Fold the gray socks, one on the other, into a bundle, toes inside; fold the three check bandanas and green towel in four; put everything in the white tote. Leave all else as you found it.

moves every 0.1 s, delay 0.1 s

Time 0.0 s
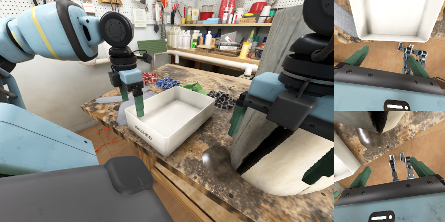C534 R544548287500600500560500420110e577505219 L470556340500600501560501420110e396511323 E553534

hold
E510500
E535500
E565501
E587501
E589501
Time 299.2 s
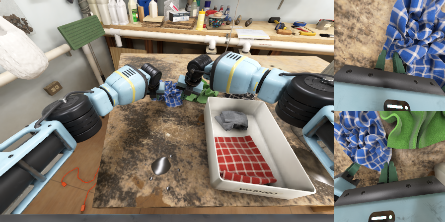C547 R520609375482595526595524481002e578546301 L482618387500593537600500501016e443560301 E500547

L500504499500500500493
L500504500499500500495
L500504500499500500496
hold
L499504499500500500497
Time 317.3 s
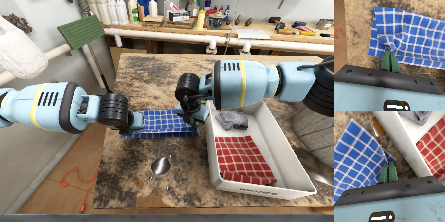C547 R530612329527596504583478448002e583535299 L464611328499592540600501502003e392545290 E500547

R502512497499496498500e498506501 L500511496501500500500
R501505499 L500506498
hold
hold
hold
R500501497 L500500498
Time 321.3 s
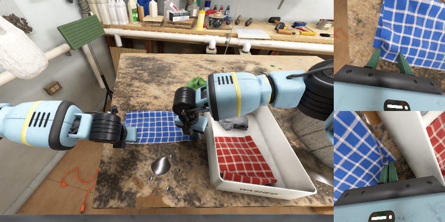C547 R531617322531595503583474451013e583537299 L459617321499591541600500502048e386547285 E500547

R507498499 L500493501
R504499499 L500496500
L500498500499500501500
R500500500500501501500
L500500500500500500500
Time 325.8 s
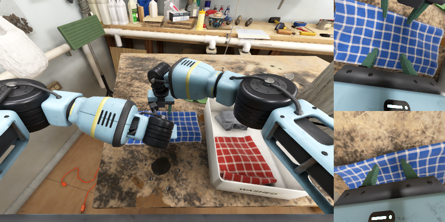C547 R493615354500600506600500502062e551547302 L493613328499582557600500502062e420549301 E500547

R498510500 L500510501
R499508500 L500508501
R500505500500500501500 L500505500
hold
hold
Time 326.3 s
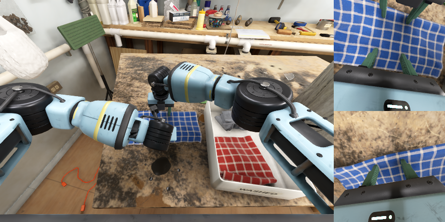C547 R493619354499600506600501502062e551549301 L493617328499582557600500502062e420551301 E500547

hold
L500501500
L500503500
L501505500
L501506500
L500500500
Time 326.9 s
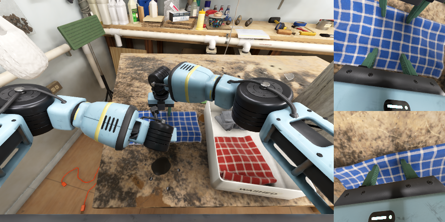C547 R493619354499600506600501502062e551549302 L493617328499582558600500502062e420552301 E500547

hold
hold
hold
hold
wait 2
R500502500
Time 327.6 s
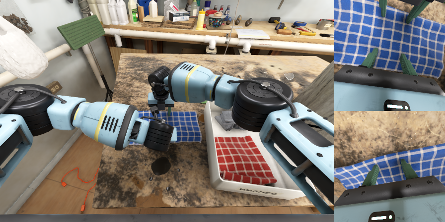C547 R493619354499600506600501502062e551549301 L493617328499582557600500502062e420552301 E500547

R500505500
R500507500500500499500
R500506500
R500500500500500500500
hold
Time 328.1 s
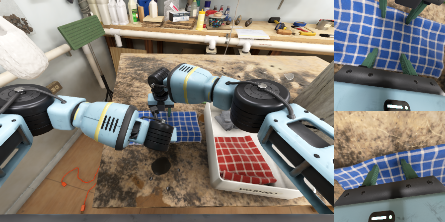C547 R493620354500600506600500502062e550550301 L493617328499582557600500502062e420552301 E500547

hold
hold
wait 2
R500501500500500500492 L500500500500500500492
R500502500 L500502500
R500503499 L500503501500500500492
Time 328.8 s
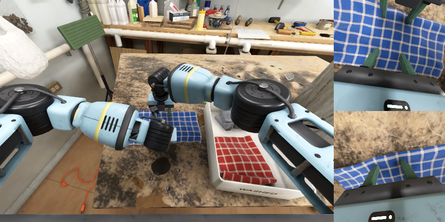C547 R493620354500600506600500502054e550550301 L493617328499582557600500502054e420552301 E500547

R499504499500500500492 L500504501500500500492
L500505501500500500492
R500504500499500500492 L500505501499500500492
R500505500 L499505501499500500492
R500505500500500500492 L499504500499500500492
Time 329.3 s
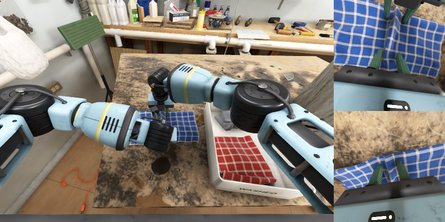C547 R493620354500600505600500502039e550550302 L493617329499582558600500502035e420553301 E500547

L499504500499500500492
R500505500500500500492 L500505500499500500492
L500505501499500500492
R500504500500500500492 L500504501499500500492
L500504500499500500492
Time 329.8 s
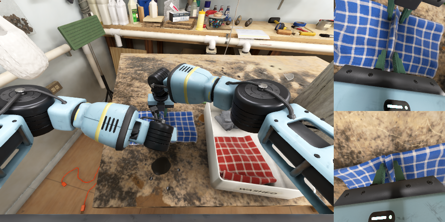C547 R493620354500600506600500502016e550550302 L493617329499582558600500502017e420553301 E500547

R500505500500499500493 L500505500499500500493
L500505500499500500494
R501504500499500500496 L500504500
hold
R501505501500500500497 L500505500
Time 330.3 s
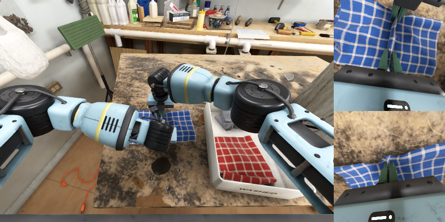C547 R493620354500600505600500502003e550550302 L493617329499582558600500502011e420553301 E500547

L500505500499500500496
hold
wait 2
L500504500499500500496
hold
L500505500
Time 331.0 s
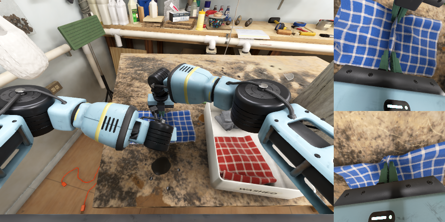C547 R493620354499600506600500503003e550550302 L493617329499582558600500503008e420553301 E500547

hold
L500505500499501500497
hold
L501505500499500500497
hold
L501505500499500500497
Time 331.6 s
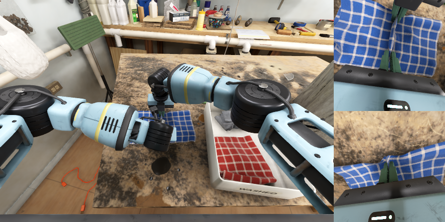C547 R493620354499600506600500503003e550550302 L493617329499581558600500502003e420553301 E500547

hold
hold
R501500499 L500500501499501500497
R501494499 L500495502498501500500
R501487499499501500500 L500487503
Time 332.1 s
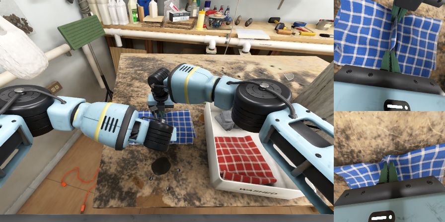C547 R493619353500600506600500503003e551549301 L493617329499582557600500502003e419552300 E500547

R500482499 L500481502
R500480499 L500480500
R500480500 L500481500
R500481500 L500481501e500487500
R500482500 L500482501e500486500
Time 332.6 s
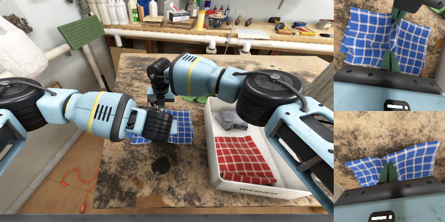C547 R493609353500600505600500502003e552544302 L493606329499582557600500502003e418547301 E500547

R499485500 L500484500
R500490499 L500490499
R500494500 L500494500
hold
hold
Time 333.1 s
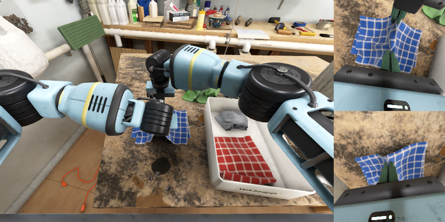C547 R493604354500600505600500502003e553541302 L493601329499582557600500502003e418543301 E500547

hold
R499499500 L500500500
R500493500 L500493500
R500484499 L500484500
R500476499 L500476500500499500500
R500472499 L500472499
R500471500500499500500 L500471499e500481499
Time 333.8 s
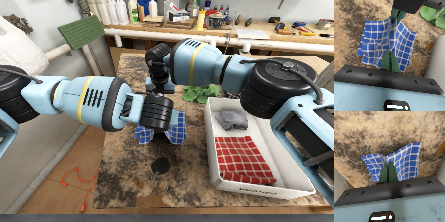C547 R493596353500600505600500502003e553536302 L493594329499582557600500502003e417539301 E500547

R500472499 L500472500e500482499
R500472499 L500472500e500483498
R500472499499500500500 L500473500501500500500
R501473498499503500500 L501473500501503500500
R502476498499506499500 L502476499500506501500
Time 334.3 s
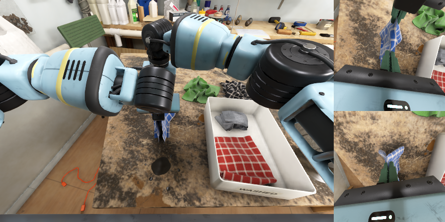C547 R493581353500600504600500502003e552528301 L493578329499582557600500502003e417530299 E500547

R506474498500509500500 L503473499500509500500
R510473497500511500500 L504473498500511500500
R514473497500512500500 L505473498500512500500
R517473496500512500500 L507474498500512500500e495485495
R520475496500512500500 L508475499500511500500e495487496
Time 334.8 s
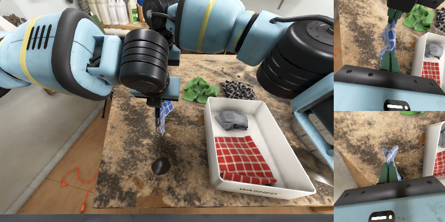C547 R498566351501600504599500483003e557520299 L495564328510582556599500483003e413523297 E500547

R522477495499512500500 L508476498500511500500e496491497
R522479495499512500500 L509479498500512500500
R523482495499512500500 L509482499500512500500
R523487495499512500500 L509487499500512499500
R522490495500512500500 L510489499500512499500
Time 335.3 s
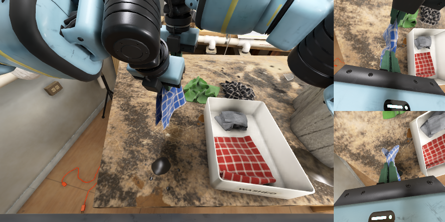C547 R510555349501600503592500462003e568515298 L500553327521582553593500462003e412520296 E500547

R521493495500511500500 L510494499500512500500
R521495495500512499500 L511496500501512500500
R521497495500512499500 L512497500501512499500
R521498494501512499500 L512498500501512499500
R522498494501512499500 L514498501501512499500
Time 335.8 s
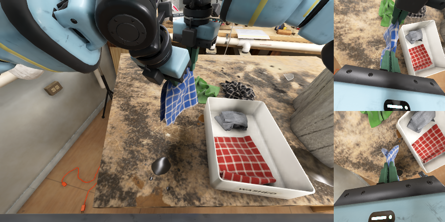C547 R521552346503600503582499442003e579513295 L506550327534581547582500442003e413522297 E500547

R523498494501512499500 L515498501501512499500
R524498494500511499500 L516498501500512499500
R524498494500511500500e520494491 L516498501500511499500
R523498494500512500500e520495490 L517499501501511499500e508502502
R524498493501512499500 L518499501501512499500
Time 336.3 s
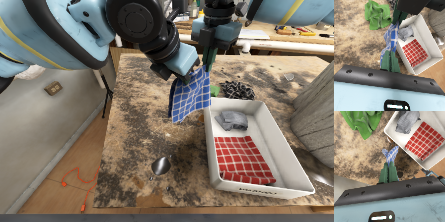C547 R534551342505600504567499426003e590511291 L514548327544581539567499426003e416524298 E500547

R524498493501512499500 L518497502501512499500
R524500493500512499500 L519499502501512499500
R525500493500512499500 L519500502501512499500
R525500494501512499500 L519500502501512499500
R525500494501512499500 L520500502501511498500
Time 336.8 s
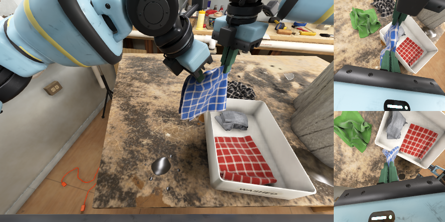C547 R547550339508600504549500413003e601511286 L524548328553579530549500413003e423527300 E500547

R526500493500511499500 L521500501500511498500
R528500493500511498500 L523500503500512498500
R529501492500512498500 L525501503501512498500
R529502492500512498500 L527502504501511499500
R529502492500512499500e518500486 L527502504501511499500e527503502
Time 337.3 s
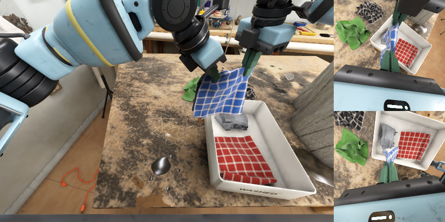C547 R562550335511599503529499404003e611512279 L537548329561577518529500404003e434531302 E500547

R529502492500512499500 L527503504500512498500e528503501
R528503493500512498500 L527503504500512498500
R527504494500511498500 L526503504501511498500
R525504494500511498500 L524504504501511498500
R523504495501512498500 L522505504501512498500
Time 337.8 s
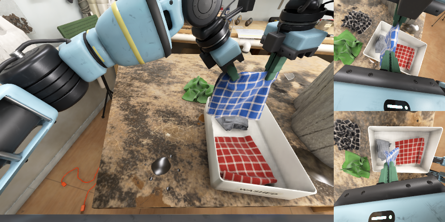C547 R577552331514599500507499400003e619513272 L551549331565576505507500400003e449534301 E500547

R520505496501512498500 L520506503500511498500
R517509497500509499500 L517510502500508499500
R515515498500505500500 L515515502501505500500
R513523498500503500500 L513522501501504500500
R512527498500503500500e510510493 L511527501500503500500
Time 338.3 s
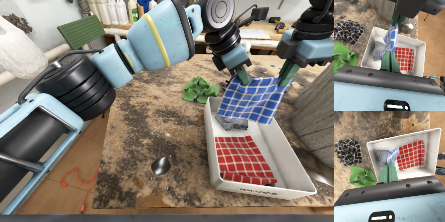C547 R587557329516599499492500400003e624518269 L561555333567574494491500400003e461538299 E500547

R508525500500503500500 L508525502500502500500
R505518500500502500500 L505518501500502500500
R502511499 L502510500
hold
L500500499
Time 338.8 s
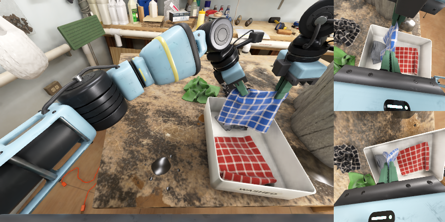C547 R590567329516599498488500401003e626521268 L564565333566574492488500401003e464543298 E500547

hold
hold
hold
hold
hold
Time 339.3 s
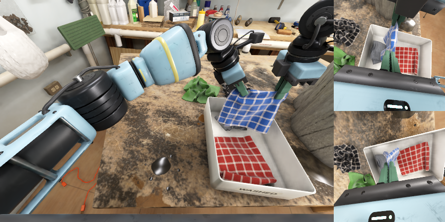C547 R590567329516599498488500401003e627521268 L564565333566574492488500401003e464543298 E500547

hold
hold
hold
hold
hold
R498502506500498500500 L498502502500498500500
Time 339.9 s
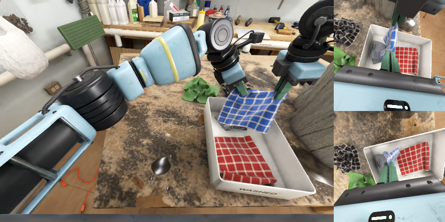C547 R590567329516599498488500401003e627521268 L564565333566574492488500401003e464543298 E500547

R496505511500495500500 L495505503500495500500
R495509515500492499500 L493508504500492499500
R495510515500490499500 L493510504500490499500e480504505
R496512511501490499500 L495512503500490499500
R497514506501492500500 L497513501500492499500
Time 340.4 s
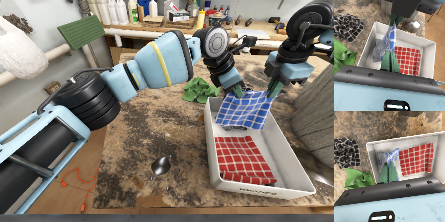C547 R588571335517599500501500400003e623522272 L561569335568574501501500400003e457545300 E500547

R499516502500495501500 L499516499500495500500
R500519499 L499519498500498502500
R500520497500500502500 L499519497500500502500
R499518495 L500518494499501502500
R499512492500502503500e506504494 L499513493500502503500
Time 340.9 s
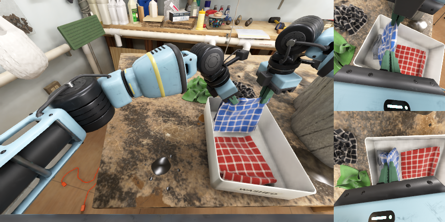C547 R587581335515599501507500400003e625527272 L561578334566575505507500400003e455549300 E500547

R499507489500503503500e506501493 L499506491500503503500
R498504485500504503500e509501489 L498503488500504503500
R498503481500505503500 L498503486500505503500
R498502480500505504500 L497503485500505503500
R498503479499505504500 L497503484500505504500
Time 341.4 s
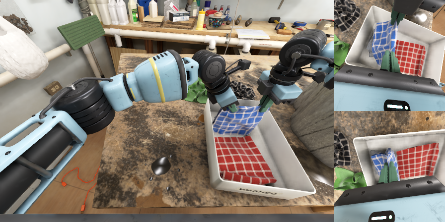C547 R586584327510600501500501400003e630528266 L560582328562578501501500400003e454550301 E500547

R498503480500504503500 L498503484500504504500
R498503482501503503500 L498503484501503504500
R497502482502503503500 L498503484502502503500
R497502482502503503500 L498502485502501503500e497494501
R498503482502502503500 L498503484501501504500e499492501
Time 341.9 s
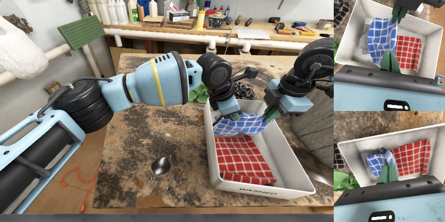C547 R585586317504600502494502400003e635531258 L559583320557582499495502400003e453548301 E500547

R498504483502502503500 L498503484501502504500
R498504483502502503500 L498503485502502504500
R498504484502502503500 L498504485502501504500
R498506484502502503500 L498506485502501504500
R498508484502502504500 L498508485502501504500
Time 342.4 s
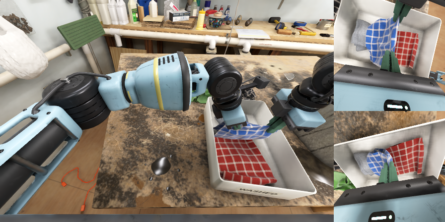C547 R584587308498600506490506401003e640534249 L557585311551586501493505400003e454545301 E500547

R498509485502502504500 L498510486502500504500
R498510485502501503500 L499511486502500503500
R498512486502501503500 L499512486502500503500
R498512486502501503500 L498513486502500504500
R499512487502501503500 L498512487502500504500
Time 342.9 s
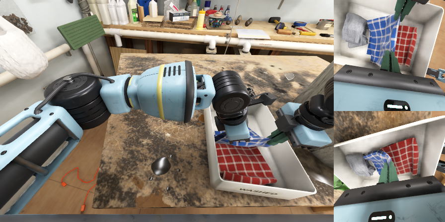C547 R583593300492599511487509401003e643539240 L557591304545589504492508401003e455545301 E500547

R499512487502501504500 L498513488501500504500
R499513488501500504500 L498514488501500504500
R498514488501500504500 L498514488501500504500e504499499
R498514489502500504500 L499514488501500503500e507499498
R499514490502500504500 L499515489502500503500
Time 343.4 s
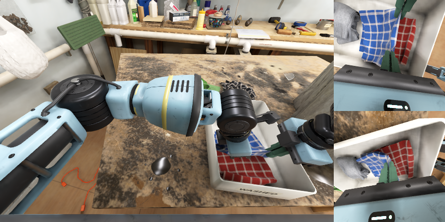C547 R582600293486598513485511402003e645542231 L556598297539592507492510401003e458545300 E500547

R499515491502500504500 L499516490502500503500
R499515491501501503500 L498516492501500503500
R499512493501501502500 L499512493501500503500
R500509496501500502500 L499509495
R500505498 L499506498
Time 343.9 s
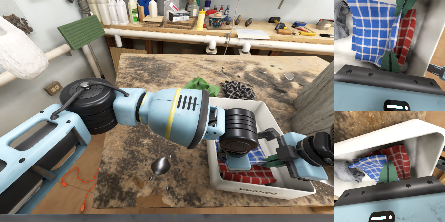C547 R581608289480597516484513402003e646545225 L555606293534594509492513401003e461548299 E500547

hold
hold
hold
R500501496498499500514 L500500496498500501513
R500502492495499500500 L500501492496501501500
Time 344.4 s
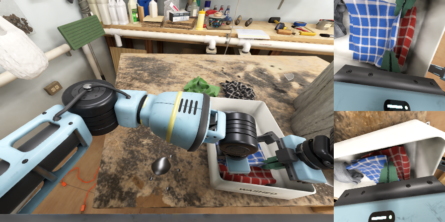C547 R581609288479597515485512402003e646545224 L555607292533594508492512401008e461549299 E500547

R500502490494499500500 L500502490494502501500
R500502490494498500500 L499502491494502501500
R500502490494498501500 L499502491494502501500
R499501490494499501500 L499502490494502501500
R498501490493499501500 L499501490494502502500
